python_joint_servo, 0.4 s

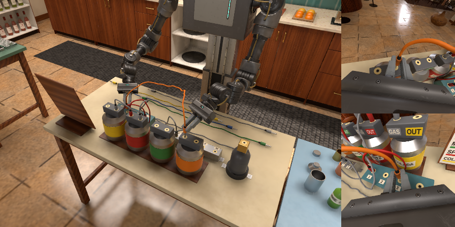R joints -1 28 -5 93 -35 -17 26, 542 -291 118, 74 43 -51, 50 -87 0, 14. L joints 17 -3 1 94 -29 -50 8, 668 132 237, 80 -35 -50, -40 -92 -1, 14. Torso joints 925. Base. Camera 1361 451 935, -67 -38 -63, -50 87 0
right.servo_j([-0.014, 0.485, -0.082, 1.628, -0.613, -0.294, 0.455])
right.gripper.move(0.014)
left.servo_j([0.301, -0.055, 0.012, 1.641, -0.513, -0.879, 0.142])
left.gripper.move(0.014)
torso.move(0.925)
base.move(0.000, 0.000, 0.000)

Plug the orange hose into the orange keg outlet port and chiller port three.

right.servo_j([-0.013, 0.484, -0.084, 1.620, -0.611, -0.290, 0.450])
right.gripper.move(0.000)
left.servo_j([0.300, -0.055, 0.010, 1.637, -0.510, -0.877, 0.140])
left.gripper.move(0.000)
